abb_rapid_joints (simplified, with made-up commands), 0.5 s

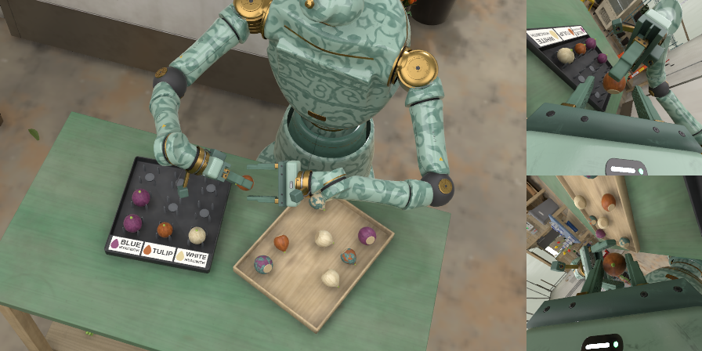R joints 88 25 -53 72 -97 105 25, 582 -42 165, -26 79 -55, -32 -61 -72, 38. L joints 75 36 -59 108 -100 38 10, 569 -24 163, 28 -93 -23, -69 -36 63, 69. Torso joints 184. Base. Camera 1446 366 1739, -49 -20 -85, -43 90 3
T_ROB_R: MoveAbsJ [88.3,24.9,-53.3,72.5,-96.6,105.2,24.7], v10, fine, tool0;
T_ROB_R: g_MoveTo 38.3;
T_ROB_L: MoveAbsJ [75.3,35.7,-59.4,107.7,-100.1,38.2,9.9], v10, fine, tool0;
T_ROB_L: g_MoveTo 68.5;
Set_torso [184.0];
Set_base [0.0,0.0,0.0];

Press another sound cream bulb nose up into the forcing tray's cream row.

T_ROB_R: MoveAbsJ [97.6,31.6,-62.9,74.3,-107.4,107.0,11.8], v200, fine, tool0;
T_ROB_R: g_MoveTo 0.9;
T_ROB_L: MoveAbsJ [84.5,46.8,-61.8,108.2,-93.0,58.2,-10.8], v200, fine, tool0;
T_ROB_L: g_MoveTo 54.5;
